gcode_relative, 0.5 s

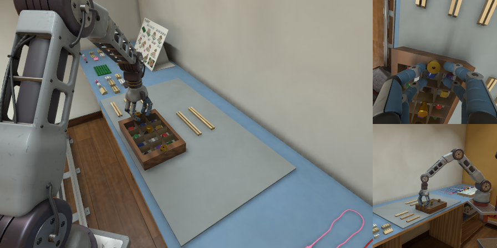R 904 33 842, -1 0 -100, 85 -52 -1, 35, tips 18 -25 147, 18 25 147, -18 25 147, -18 -25 146. Base. Camera 204 -323 1402, 76 15 -63, 19 -98 0

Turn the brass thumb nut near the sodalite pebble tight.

G91 G1 X18.4 Y1.1 Z-0.3 A0.3 B-0.6 C61.8 S34.6
